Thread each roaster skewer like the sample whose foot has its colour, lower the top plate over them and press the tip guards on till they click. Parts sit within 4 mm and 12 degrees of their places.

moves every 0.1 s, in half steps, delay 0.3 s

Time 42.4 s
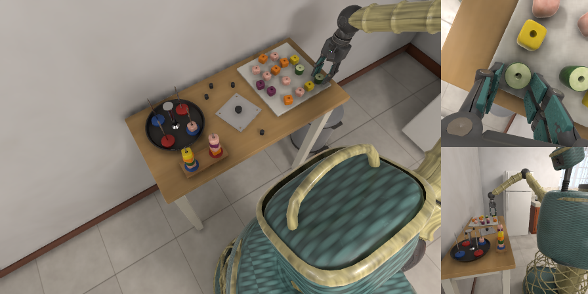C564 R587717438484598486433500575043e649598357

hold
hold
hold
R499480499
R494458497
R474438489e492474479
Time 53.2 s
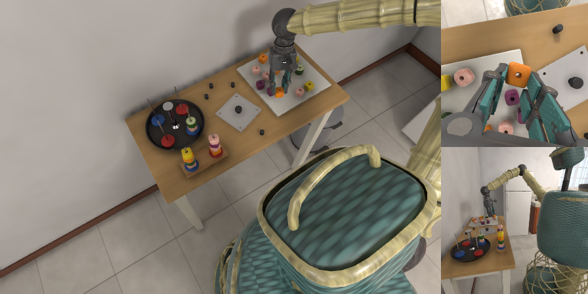C564 R536698410501598479400500495030e627590362

R402468467499520501500e428476492
R402470467500520500500e429478490
R399472467500518500500e428480489
R399474467500518503500e426482487
R399476467500518503500e426484485
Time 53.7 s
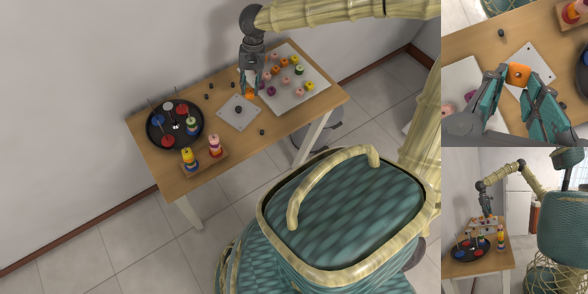C564 R510688401498598479401501513030e607582360

R402474467500518500500e425486483
R403478468500518500500e425490483
R407482469499518501500e430492483
R422486475500514503500e440494484
R439490480501512501500e453496488
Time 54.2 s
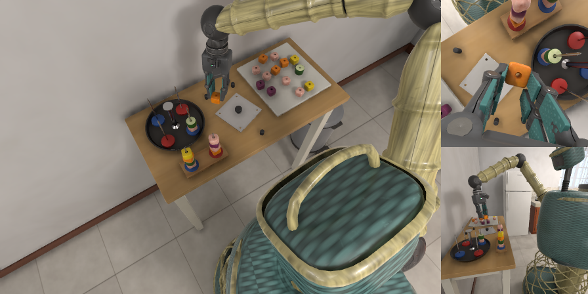C564 R482681392494598479404501530030e585577356

R456496485e467500494
R472500492499504501500
R487502496
hold
R501500499501500501500
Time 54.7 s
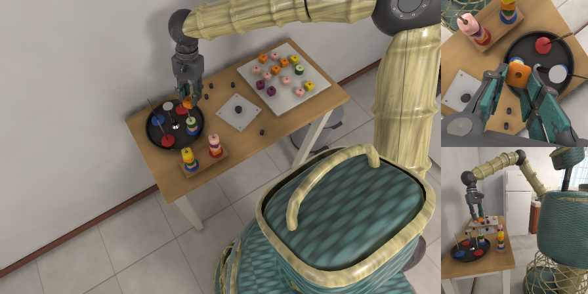C564 R462677385492598481409500541030e570575353

hold
hold
R500506500
R500514500
R500520500
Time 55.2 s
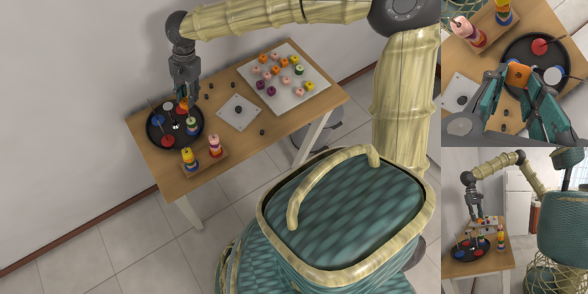C564 R461678385491598481409500542030e569575352

R500526500
R500542500
R500558500
R500568500e483522523
R500566500e485524524
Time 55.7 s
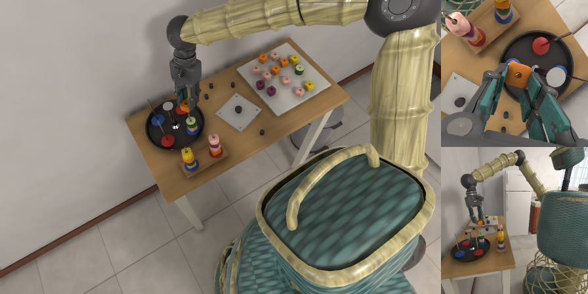C564 R461683385491598480409500542030e567577354

R500550500
R500532500500500500509
R500516500
hold
hold
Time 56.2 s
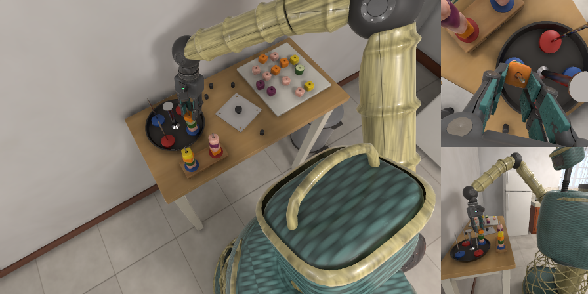C564 R461698385491598480409500542031e563582359

R501498499
hold
hold
R500480500
R500458500
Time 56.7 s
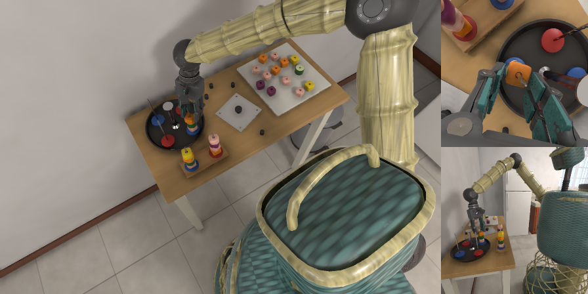C564 R461700385491598480409500542040e563582359

R499428499e519478480
R503412503e528476477
R526422519500502500500e539478482
R550446537500506500500e551486493
R570474554500508500500e560494504
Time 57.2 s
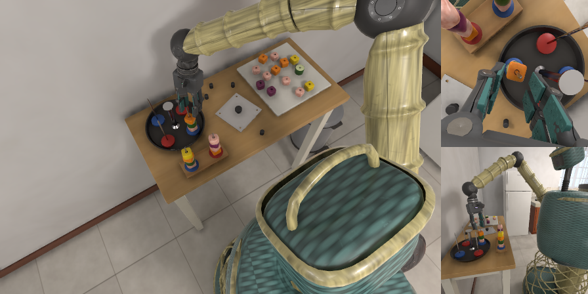C564 R461689385491598480409500542040e565579356

R582496562499510499500e563502513
R585508565499512499500e561506514
R585512565500512500500e560506513
R586514563501512499500e558508512
R586514563501512499500
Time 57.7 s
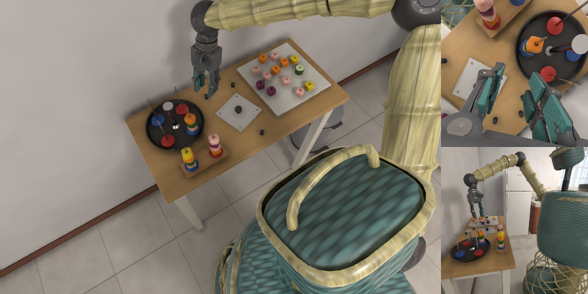C564 R478679398489598481412500548040e580576355

R585514565500512500500
R585516565500512500500
R585518565501510499500e550518515
R583518563501510499500e550520515
R585520562501512499500e546520513
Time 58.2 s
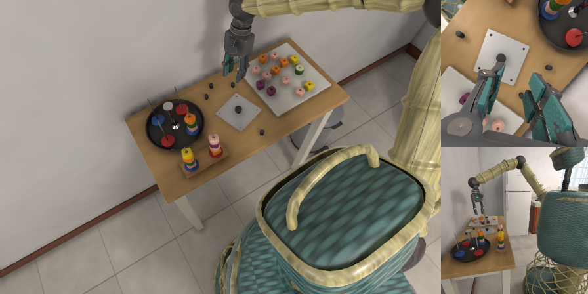C564 R502683416487597482419500558040e596579359

R585520562501512499500e543520513
R585522565501512499500e541522515
R583524563499512499500e537524516
R583524563500512500500e536526515
R583524563501512499500e536526515
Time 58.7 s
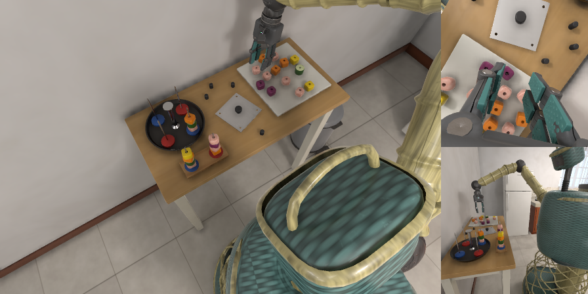C564 R525688433485598484425500567040e610584362

R582528562501512499500e533528518
R580532561501512499500e532530519
R578534558501510499500
R573534554500510500500
R559532545500510500500
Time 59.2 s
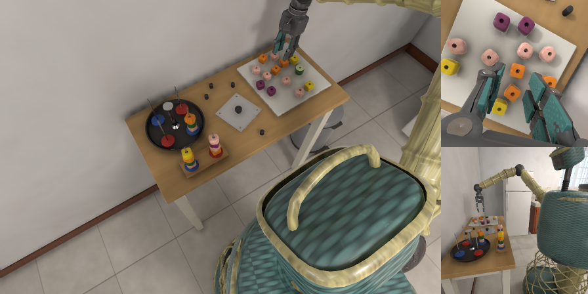C564 R549696451484598485434500575040e620592367

R545532534501508499500
R527528521
R513522510501502499500e509516508
R504512504e507510504
hold
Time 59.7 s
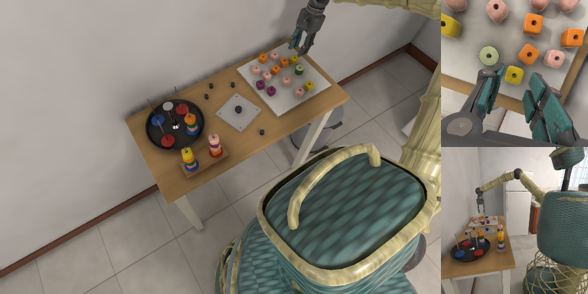C564 R566705463482598487440500580040e626600372

R499498499
hold
hold
hold
R499512499500502500500
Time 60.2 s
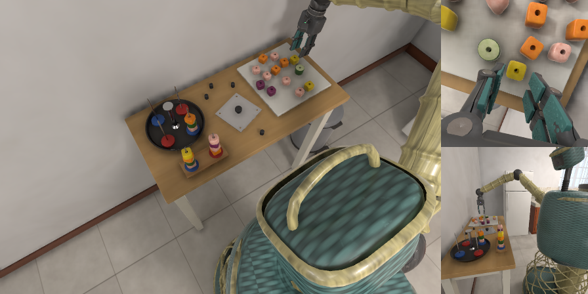C564 R567707464483598487441500581040e627603373

R497524497
R499532499500502500500
R500534500
R499528499
R499520499
hold
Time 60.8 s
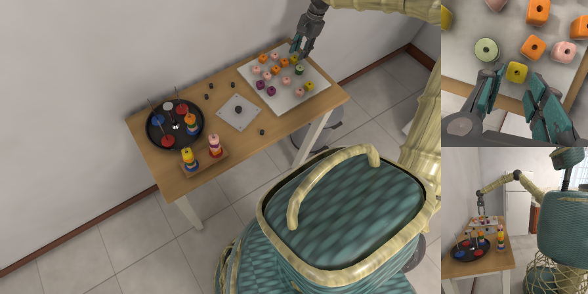C564 R566712464483598487442500581040e627604375

hold
R499498499500500500488
hold
hold
R500500500
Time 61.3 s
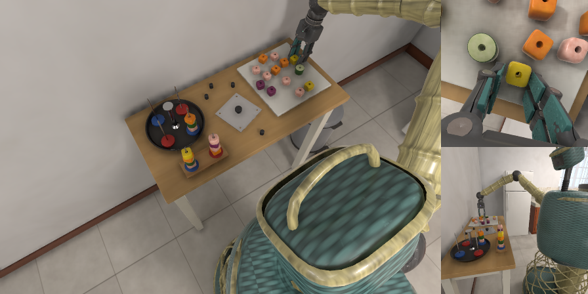C564 R567717464483598487442500581040e626605376

hold
hold
R500482500
R497460497
R480438483e500472477
R460430470e494462472
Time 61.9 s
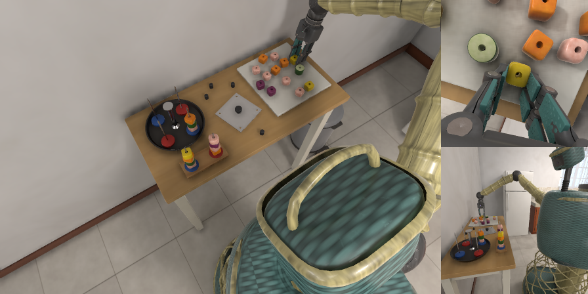C564 R567716464483598487442500581030e626605376

R440436456e484456471
R427450444
R419462437
R418466435
R418468435e468464475
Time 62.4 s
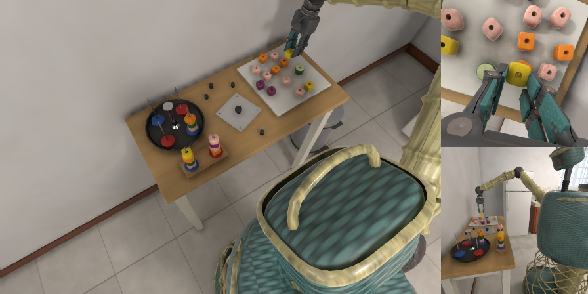C564 R556701456483598488442500581030e625597370

R418470435e468468478
R417472437e464468477
R415474435e459470477
R417476434e459470477
R417478434e457472478
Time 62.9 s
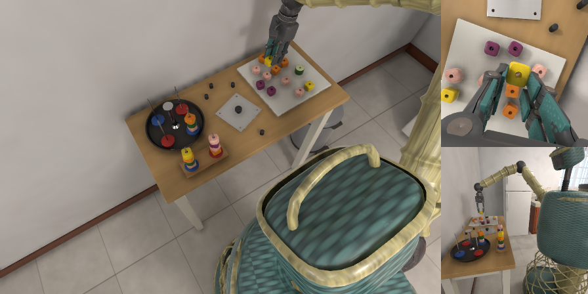C564 R534692439483598488442500581030e615585362

R417478437e454474478
R415478435e453476477
R417480434e451478476
R417480434e451478476
R415480435e449480476
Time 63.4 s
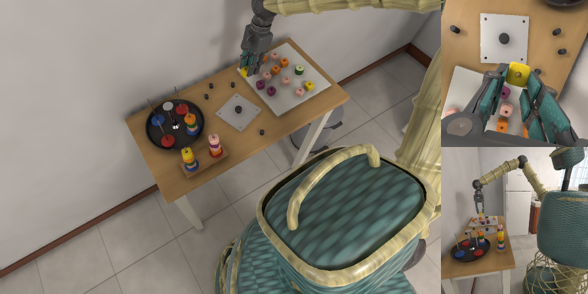C564 R511686421483598488442500581030e602577356

R415482435e447482477
R415484435e447484477
R417484434e446486476
R419486437e447488474
R424486441e450492477
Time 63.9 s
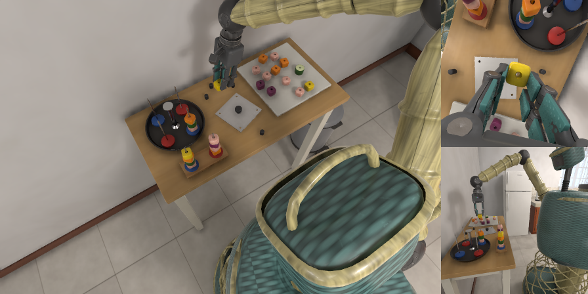C564 R487681403483598487442500581030e587571349

R434490450e457494481
R448494459e464496485
R463498470e474498489
R477500481e484500496
R489502492
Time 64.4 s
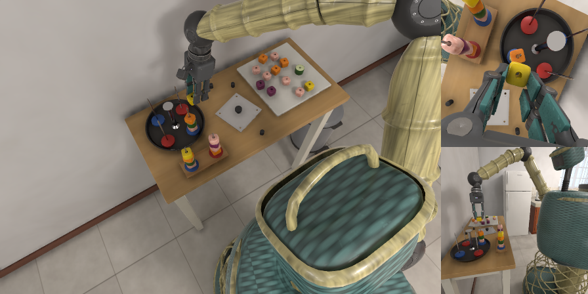C564 R467678387483598487442500581030e572568342

R497502497
hold
R500498500
hold
hold
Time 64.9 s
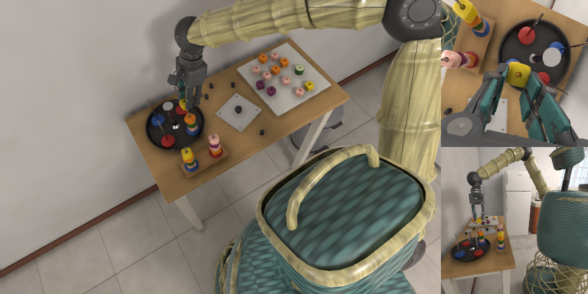C564 R462678383483598487442500581030e568567340

R501508501
R503516503
R501524501
R500530500
R501544499
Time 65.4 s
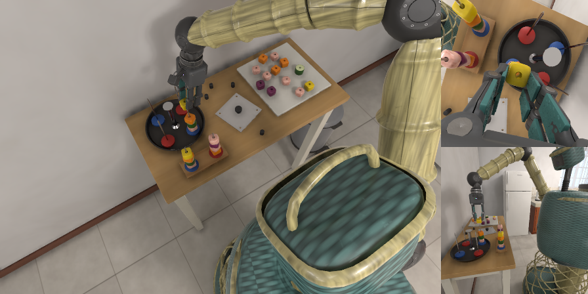C564 R463679383483598487442500581030e568568341

R500556500e486516520
R500552500e486516520
R500538500500500500510e489510512
R500516500e494504506
R500504500e499502501
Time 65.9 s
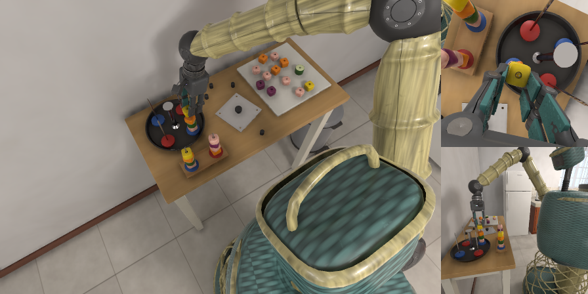C564 R463692384483598487442501581030e564571345

hold
hold
hold
R500480500
R501458501500500500496
R510434507e529482481
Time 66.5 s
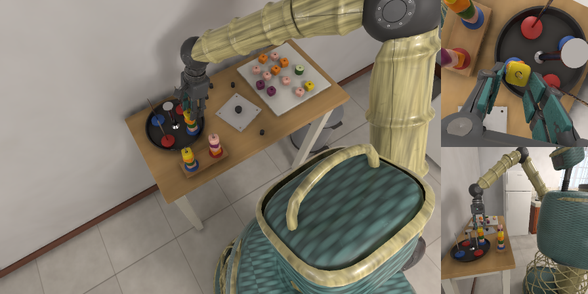C564 R463694384482598487442500581040e563572346

R524426518e542482485
R552452541500504500500e554488499
R576486562500508500500e560498513
R586506572500508500500e561506520
R586510572500508500504e557510521
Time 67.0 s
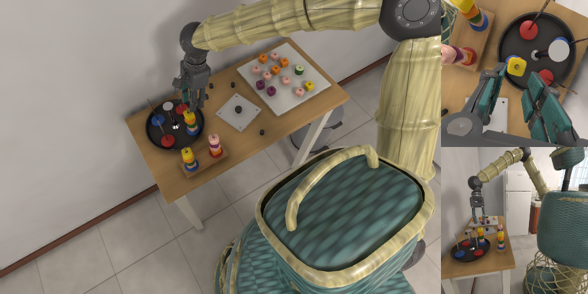C564 R465681386482598487442500581036e569568342

R586512569501508499500e554512522
R586516569501508499500
R585520570500508500500
R585520570500508500496
R585520570500508497500e547520523
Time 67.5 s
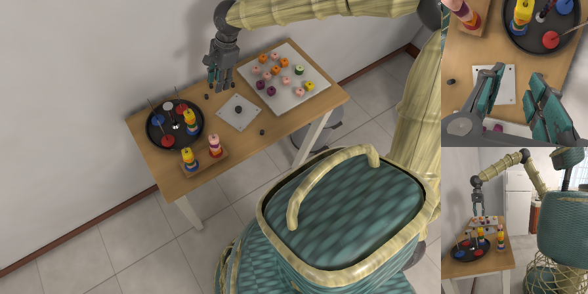C564 R488681404481598489448500585040e586570347

R585520568500508497500e546522525
R586524569501508499500e544522523
R583526569501508499500e541524523
R583526569501508499500
R583528569500508500500
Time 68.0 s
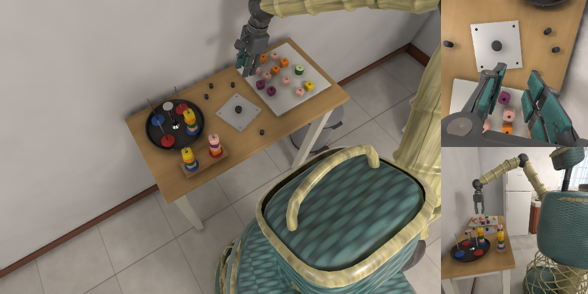C564 R512686423481598490455501589036e600575354

R582530568500508500500
R581532566501508499500e535532528
R578536563501508499500e536536529
R573538559501508499500e530536526
R560538550501506499500
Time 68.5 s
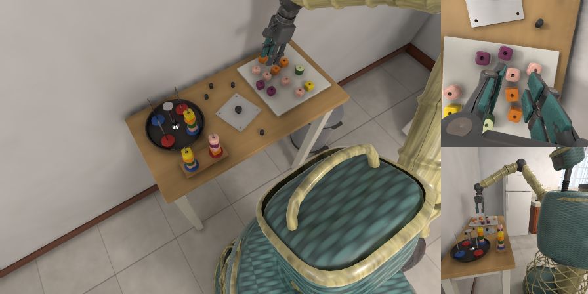C564 R535694442480597491462500592036e611583361

R546534539501504499500
R527530523
R514524511500502500500
R506514503
hold
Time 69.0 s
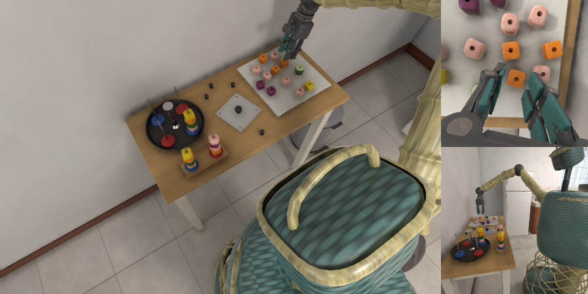C564 R554704457480598493467500595036e618593368

R499498499
hold
hold
hold
R499512499
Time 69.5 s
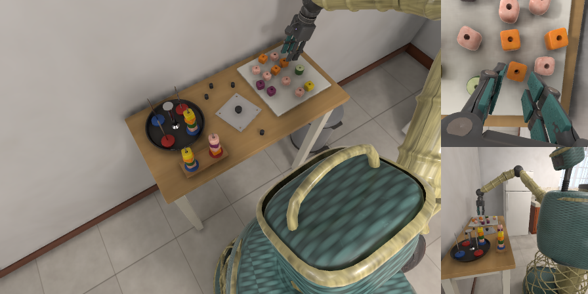C564 R556707459479598493468500595036e619595370

R499524501
R499534501
R499534501
R499528499
R499518499e504508507
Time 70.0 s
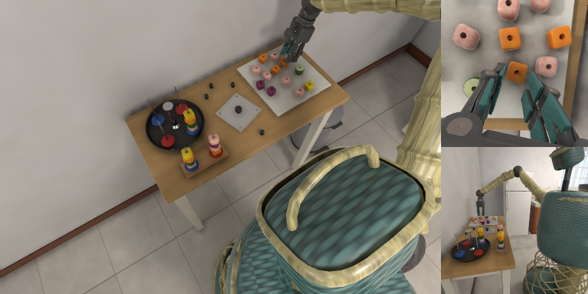C564 R556711459480598493468500595036e618596371

R500508500e506506503
R500502500e503502500
R499500499500500500493
hold
hold
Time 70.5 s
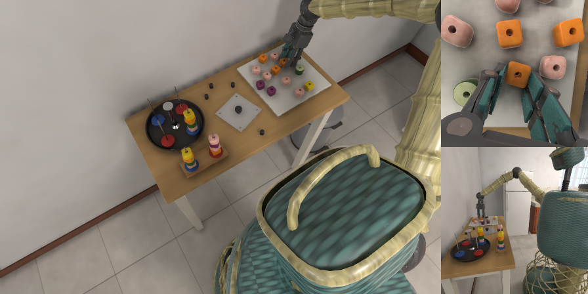C564 R556717459479598493468500595036e618598373

R500500500
hold
hold
R500482500
R496460499
R480438489
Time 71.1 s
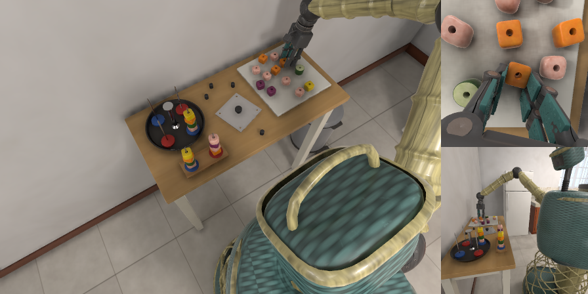C564 R556717459479598493468500595030e618598373

R460428478e485462472
R436434466e474460472
R420448459e461462474
R411458454500500500500e453466477
R409462454e451468478
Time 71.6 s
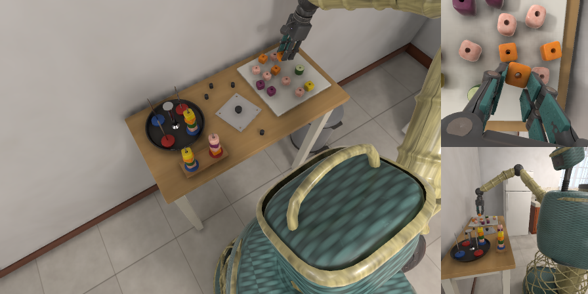C564 R550703456479598493468500595030e617592369

R408466451e452472481
R408470451e450474480
R409472454e449478481
R407472452e446480481
R407474452e446480481
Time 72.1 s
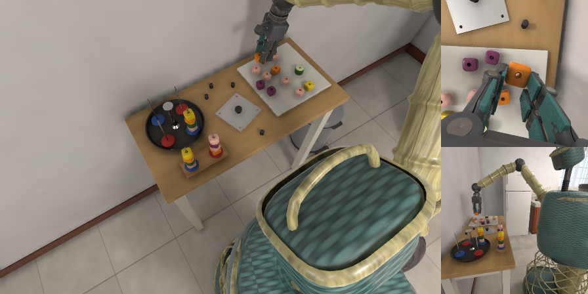C564 R525692443480598493469500595030e604583362

R407476450e444482483
R406478451e443484481
R407478452e442488480
R407478452e443490479
R407480450e442492480
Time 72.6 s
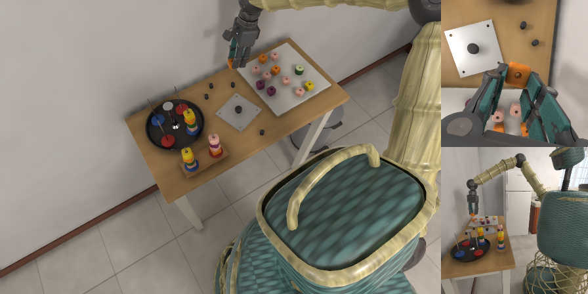C564 R499686430480598493468500595030e588577357

R406480451e442494480
R407482452e439496480
R410484452e442496480
R416486455e444498480
R427488463e452502484
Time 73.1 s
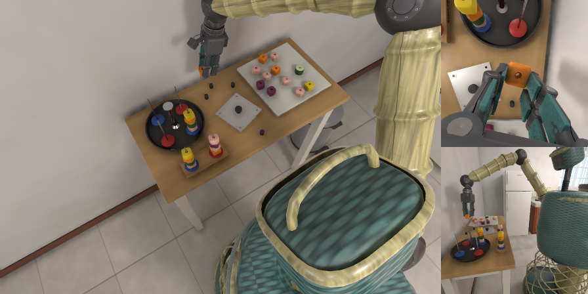C564 R473680417480598493468500595030e571574351

R441492469e462504488
R459496480e474502492
R474500486e484502496
R487502493e493502499
hold
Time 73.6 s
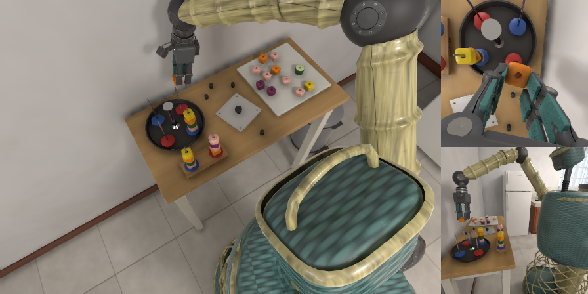C564 R453677406480598493468500595030e556574346

hold
hold
R500508500
R501516501
R501522501
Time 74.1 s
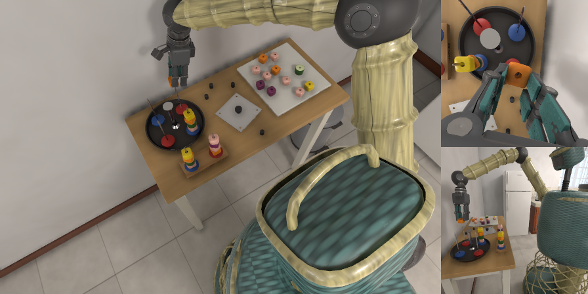C564 R451677405479598493468500595030e554574345

R501526499
R500544497
R500566500e486520520
R499586501e481528529
R500596500e477532530
